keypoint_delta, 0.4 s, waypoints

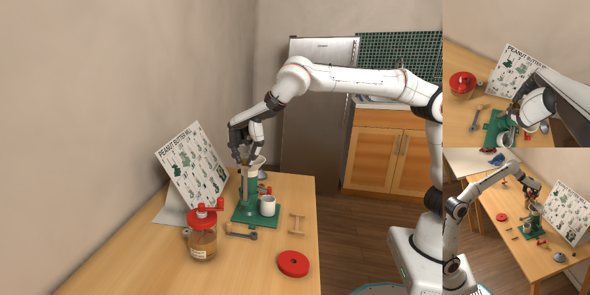R 70 328 794, 0 100 0, -84 0 54, 7, tips 28 47 176, 23 86 178, 9 64 89, -14 60 80, -31 60 72. Base. Camera 568, 0 34 94, 100 1 0

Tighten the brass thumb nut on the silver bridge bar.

R501500501511501493489501507t495488501i498511500m500498507r500500505l500497504 B500500500
